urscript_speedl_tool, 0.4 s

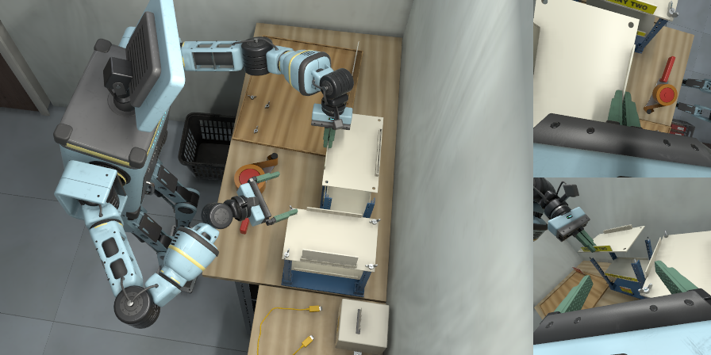R 18 1439 698, 86 26 43, 41 14 -90, 110. L 152 1450 870, -6 94 -34, -99 0 16, 3. Base. Camera 1778, -2 89 46, 100 2 0

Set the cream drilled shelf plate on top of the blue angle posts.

speedl(in_tool([0.000, 0.000, 0.000, 0.00, 0.00, 0.00]), a=5) # right
rq_move(1) # right
speedl(in_tool([0.015, -0.062, 0.067, 0.00, 0.00, 0.00]), a=5) # left
rq_move(255) # left
set_base([0.000, 0.000, 0.000])
